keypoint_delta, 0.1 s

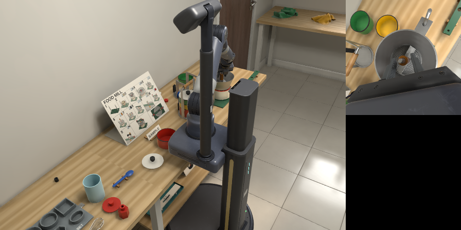R 276 1011 1836, -8 87 49, 99 0 16, 41. Base. Camera 1182, -3 59 81, 100 5 0

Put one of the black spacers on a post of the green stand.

R501462501
